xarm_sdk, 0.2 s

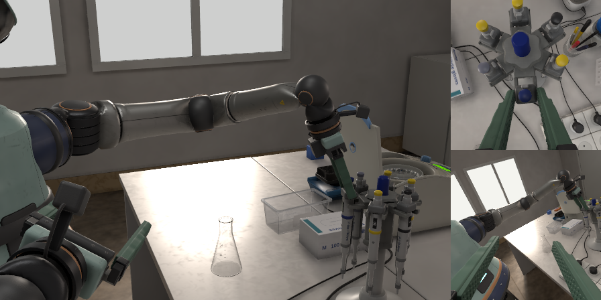R 383 -87 466, -30 95 -7, 87 24 -43, 80. L 544 492 306, 32 19 -93, 51 -86 0, 32. Camera 760 -537 733, -42 85 -31, 90 43 -1
right.set_servo_cartesian([383.1, -87.0, 465.6, -99.1, -63.9, 25.5])
right.set_gripper_position(850)
left.set_servo_cartesian([543.6, 492.3, 306.1, -179.8, -21.9, 30.7])
left.set_gripper_position(343)

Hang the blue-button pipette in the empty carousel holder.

right.set_servo_cartesian([382.9, -87.2, 465.7, -99.1, -64.0, 25.5])
left.set_servo_cartesian([551.4, 496.0, 304.6, -179.8, -22.0, 30.7])
left.set_gripper_position(208)
